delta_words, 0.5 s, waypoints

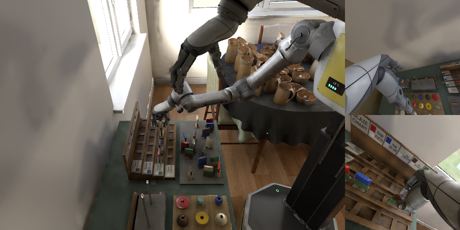R -86 798 887, -3 100 1, -99 -3 10, 7, tips 16 34 134, 17 68 136, 7 47 80, -11 43 71. L 53 290 489, 0 100 0, 91 0 41, 104, tips 9 10 133, 25 -112 135, 6 -113 135, -11 -113 131. Base. Camera 888, -2 64 77, 100 3 0

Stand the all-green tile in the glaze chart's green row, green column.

R right 36 up 38 near 28 open 1t500500500i500500500m500500500r500500500 L right 0 B500500500
